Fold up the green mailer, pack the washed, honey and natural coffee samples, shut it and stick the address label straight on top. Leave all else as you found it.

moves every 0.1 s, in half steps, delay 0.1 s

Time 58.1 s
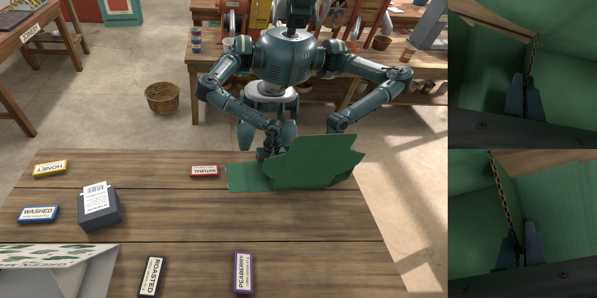C548 R555704402503596471400500491013e489634453 L615697404505594466401502489002e673620458

R498500500
R496494503498500500500
R495490505494500501500
R495486509486500500500
R498488514481500497500
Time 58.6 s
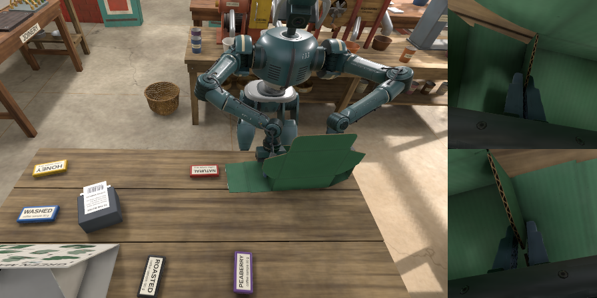C548 R554703403503595468400500491013e487633454 L615697404505594466401502489002e673620458

R500490514483500497500
R501498508
R500508502500500500500
R499516496506500501500
R501514492508500501500
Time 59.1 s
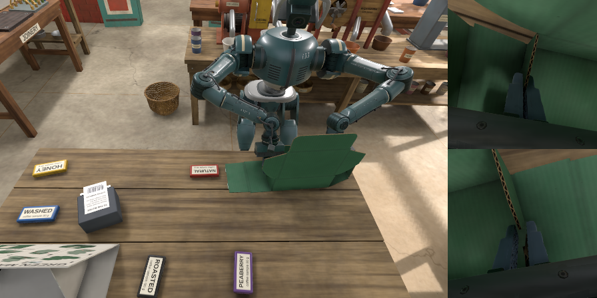C548 R554702405504592460400500491013e485633455 L615697404505594466401502489002e673620458

R502512489508500501500
R503512491506500501500
R501516492504500501500
R499526496
R498532500
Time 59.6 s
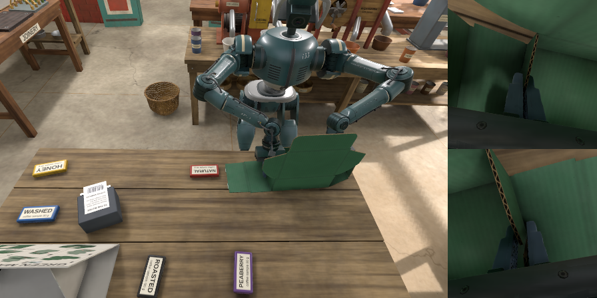C548 R554705403503594466400500490013e487634454 L616697404505594466401502489002e673620458

R498534500
L500502498502500498500
hold
hold
R498534500500500502487
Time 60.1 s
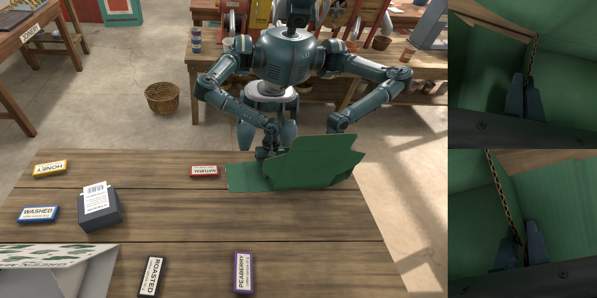C548 R554705403504594465400500490013e487635454 L616697404505594466401502489002e673620458

hold
hold
R492534499
R492534499500502502500
hold
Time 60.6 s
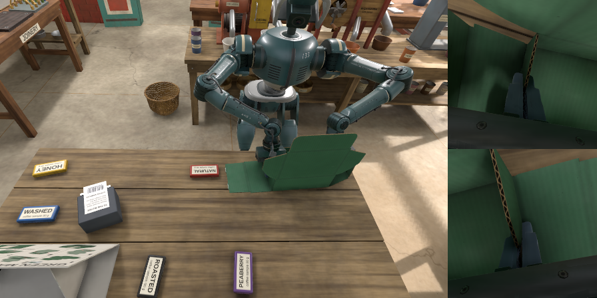C548 R555705403504594466401501490003e487635454 L616697404505594466401502489002e673620458

hold
L502500498500500498540
L500496498500500498540
L500488498500500498540
L498478502502500498540
L500452512500500500540
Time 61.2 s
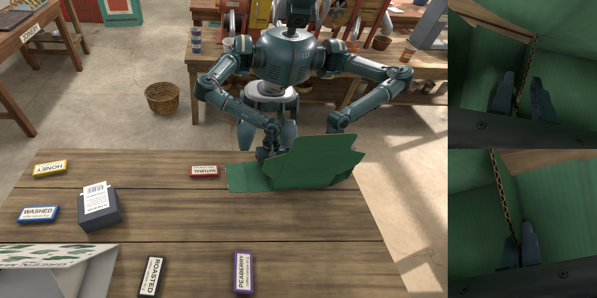C548 R555705403504594466401501489003e487635454 L616694405506594466401503489031e673619459

L501426520498500502533
L507402519496500503500
L515396518496500501500
L539416516
L567448515500500498500e553480552
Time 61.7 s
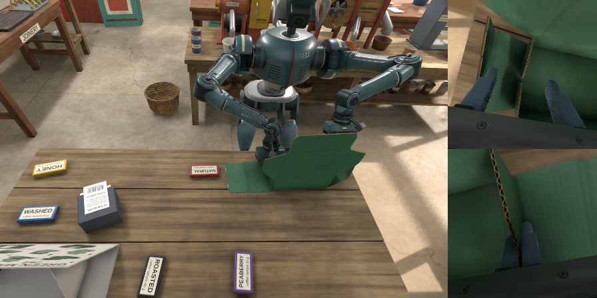C548 R555705403504594466401501489003e487635454 L620671410505593463401501489064e681609467

L599476512e570500565
L613494511e577516574
L610512512500500500500
L591528509
L558558504
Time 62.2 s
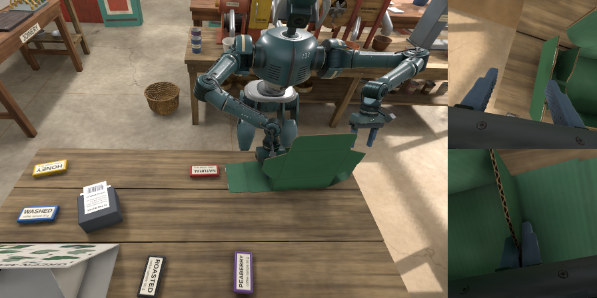C548 R555705403504594466401501489003e487635454 L646670415505593462401501490064e699614485

L528580499
L510574496
L504552497
L500526498
L500510498
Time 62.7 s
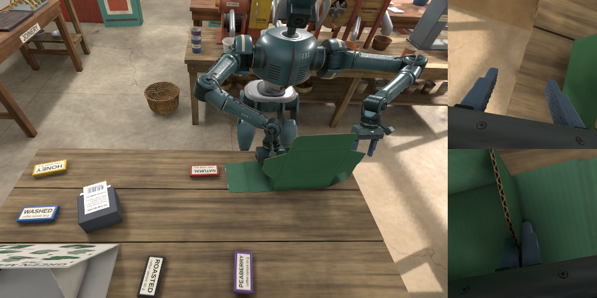C548 R555705403504594466401501489003e487635454 L650685415505593463401501490064e701620485

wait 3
L499502496
L499504494
hold
hold
L499502496
hold
L497502496
L483508497501498506500
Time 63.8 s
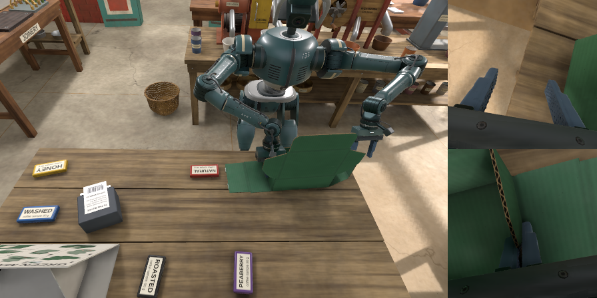C548 R555705403504594466401501489003e487635454 L650685415505593463401501489064e701620485

L467514495500498512500
L446512495499498520500e492500487
L432508493498498527500
L425500490497500533500
L423498489496500535500
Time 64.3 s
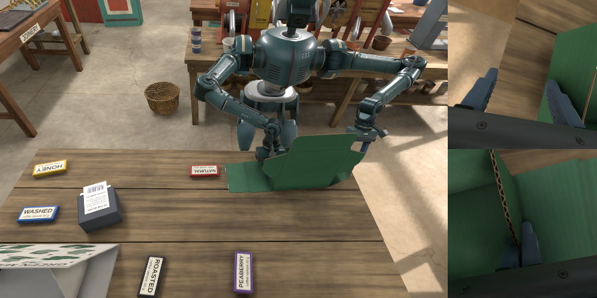C548 R555705403504594466401501489003e487635454 L638686414491592461402485488064e699621482

L423500489497500533500
L423502489499500529500
L427506490499502518500
L432508491e465492459
Re506504497 L437510490501500492500
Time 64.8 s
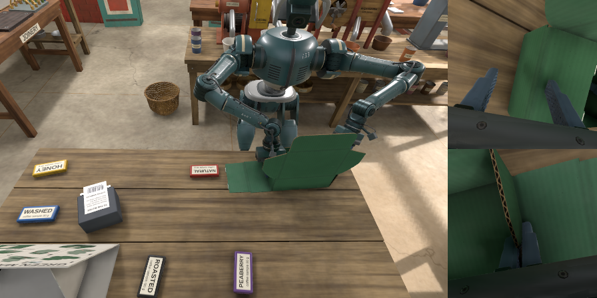C548 R555705403504594466401501489003e487635454 L619686412469586459408462489064e694623475

L444514491504500477500
L464528494505500461500
L487542494506502450500
L508546497505502457500
L522546500505500469500
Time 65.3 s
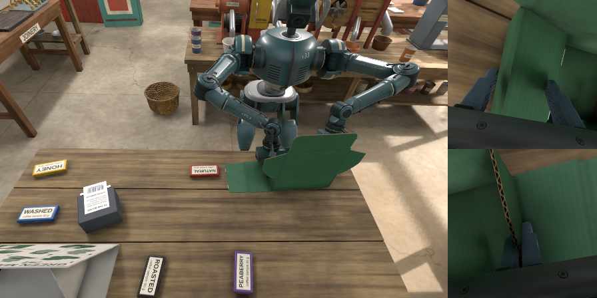C548 R555705403504594466401501490003e487634454 L609692410495592462401490489064e676618460

L535542502503498481500
L541538501502500489500
L543528501501500494500
L539522502501500494500
L539518502
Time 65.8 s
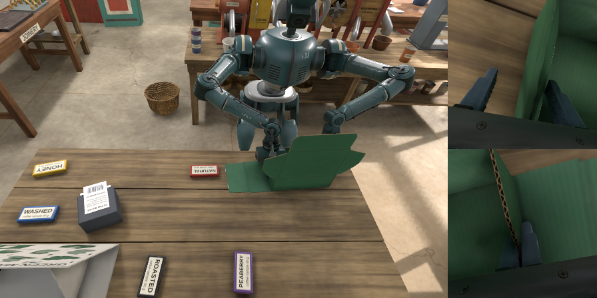C548 R555705403504594466401501490003e487634454 L618700411506593463401502489065e677620461

L535516502503500493500
L526520500503500493500
L518524499503498491500
L516530499502498489500
L518532501504498489500
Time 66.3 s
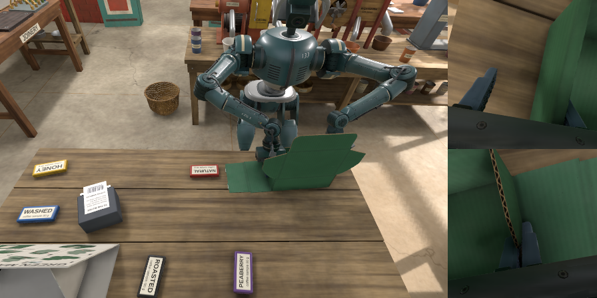C548 R555705403504594466401501490003e488634454 L622702412508592462401504489066e679621462

L520538501504498487500
L522544500504498485500
L522542500
L520536501
L512522500503496495500
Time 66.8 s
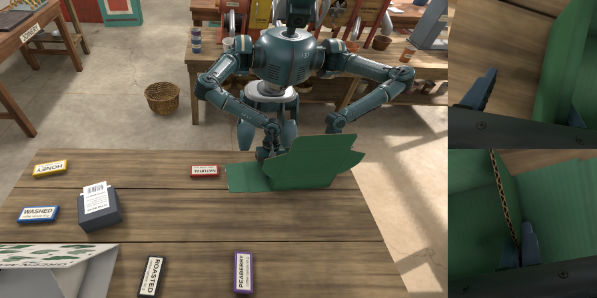C548 R555705403504594466401501490003e488634453 L622703412509592463401506489066e678622461

L504508497502496502500e500498500
L495502497499498504500e498492500
L491498493497500505500e502496502
L491500493499500504500
hold
